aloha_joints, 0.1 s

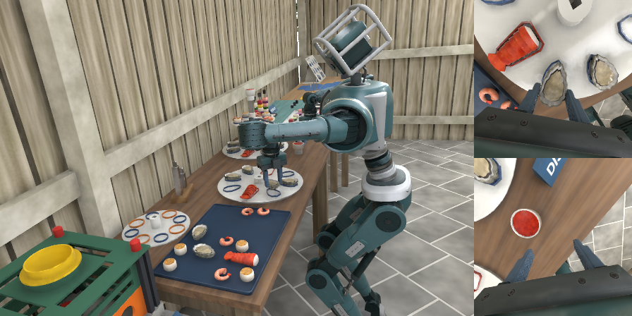R joints 81 99 -90 135 -94 82 -100, 276 -378 869, 1 2 -100, -70 -71 -2, 78. L joints 99 42 -111 129 -94 73 39, 330 134 847, 0 -1 -100, -73 -68 1, 48. Torso joints 334. Base. Camera -68 1366 1446, 38 -86 -35, -92 -37 -10
[1.727, 0.727, -1.944, 2.244, -1.645, 1.282, 0.681, 0.44, 1.422, 1.732, -1.565, 2.350, -1.646, 1.437, -1.745, 0.71, 0.334, 0.000, 0.000, 0.000]

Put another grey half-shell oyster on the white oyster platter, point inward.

[1.706, 0.722, -1.955, 2.236, -1.672, 1.271, 0.676, 0.39, 1.422, 1.732, -1.565, 2.349, -1.646, 1.438, -1.745, 0.71, 0.334, 0.000, 0.000, 0.000]
